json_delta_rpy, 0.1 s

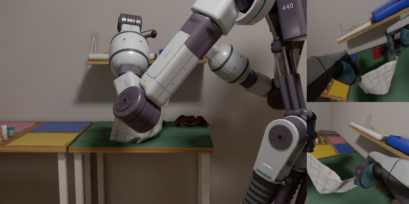R 541 -42 987, 13 25 -96, 97 -22 7, 0, tips 21 48 154, 32 63 155, 6 60 155. L 580 160 1042, 6 -5 -100, -90 42 -7, 0, tips 20 -51 154, 30 -65 156, 5 -63 155. Base. Camera -784 1398 1202, 69 -71 -14, -72 -70 -1

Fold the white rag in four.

{"right": {"position": {"x": -2.0, "y": -1.1, "z": 7.1}, "rotation": {"roll": -1.6, "pitch": 0.0, "yaw": 0.1}}, "left": {"position": {"x": -2.2, "y": 2.5, "z": -2.1}, "rotation": {"roll": -0.9, "pitch": -0.2, "yaw": 2.6}}}
